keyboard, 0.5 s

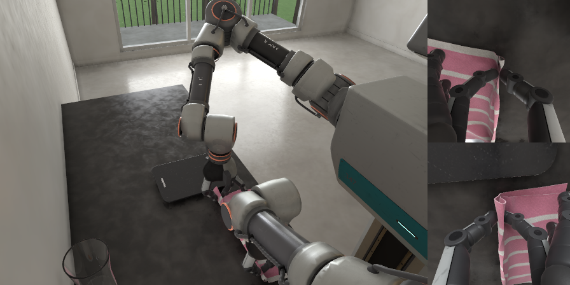R 31 659 611, 1 100 1, 92 -1 40, 0, tips 0 -9 145, 23 83 143, 0 8 148, -23 78 145. L 129 659 385, 0 100 0, -92 0 -40, 0, tips 0 10 145, 23 -77 146, 0 -8 147, -23 -78 145. Base. Camera 699, 2 60 80, 100 -3 0

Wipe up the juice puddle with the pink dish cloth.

R> a8 f4 s4 L> a8 f4 s4
